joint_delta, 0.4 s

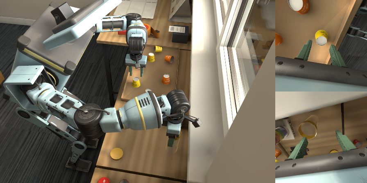R joints 132 32 -92 56 96 -98 24, 659 -301 173, 0 1 -100, 0 -100 -1, 78. L joints 112 35 -76 118 87 -102 -6, 435 124 94, 0 0 -100, -100 -3 0, 49. Torso joints 332. Base. Camera 614 -846 1002, -12 67 -73, 98 17 0

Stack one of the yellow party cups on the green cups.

L491501494500489505498500 B500500500
